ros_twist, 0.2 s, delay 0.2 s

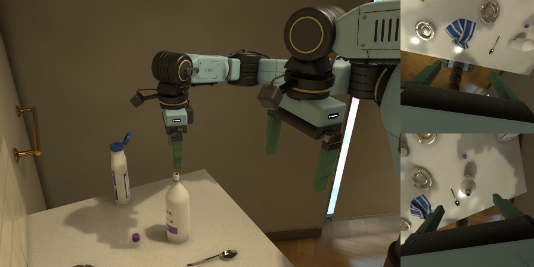R 509 -357 1194, 1 0 -100, -26 -97 0, 110. L 421 -40 1309, 2 -1 -100, -1 -100 1, 110. Camera 760 305 1588, -39 -81 -44, -90 44 0

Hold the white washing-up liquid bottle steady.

right_twist: {linear: {x: -0.002, y: -0.003, z: -0.122}, angular: {x: 0.00, y: 0.00, z: 0.00}}
right_gripper: {position: 0.054}
left_twist: {linear: {x: 0.016, y: -0.093, z: -0.142}, angular: {x: -0.42, y: -0.68, z: -0.61}}
left_gripper: {position: 0.110}
